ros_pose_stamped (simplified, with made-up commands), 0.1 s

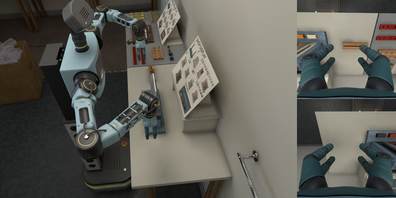R 352 -318 241, 0 0 -100, 0 100 0, 60, tips 19 -38 131, 19 38 131, -19 38 131, -19 -38 131. L 352 317 242, 0 1 -100, 0 100 1, 60, tips 18 38 131, 19 -38 131, -19 -38 131, -19 39 131. Base. Camera 318 -976 1180, 3 68 -73, 100 -9 -4
right_pose: {position: {x: 0.3518, y: -0.3182, z: 0.2409}, orientation: {x: -0.001, y: 1.000, z: 0.000, w: 0.001}}
right_gripper: {position: 0.0601}
right_thumb: {thumb_x: 0.0185, thumb_y: -0.0381, thumb_z: 0.1310}
right_index: {index_x: 0.0186, index_y: 0.0382, index_z: 0.1310}
right_middle: {middle_x: -0.0186, middle_y: 0.0382, middle_z: 0.1311}
right_ring: {ring_x: -0.0186, ring_y: -0.0385, ring_z: 0.1310}
left_pose: {position: {x: 0.3522, y: 0.3174, z: 0.2418}, orientation: {x: 0.002, y: 1.000, z: 0.003, w: 0.002}}
left_gripper: {position: 0.0602}
left_thumb: {thumb_x: 0.0184, thumb_y: 0.0384, thumb_z: 0.1314}
left_index: {index_x: 0.0186, index_y: -0.0380, index_z: 0.1313}
left_middle: {middle_x: -0.0186, middle_y: -0.0382, middle_z: 0.1307}
left_ring: {ring_x: -0.0186, ring_y: 0.0388, ring_z: 0.1310}
base: {forward: 0.0000, left: 0.0000, turn_left: 0.000}

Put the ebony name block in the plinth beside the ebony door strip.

finished: true
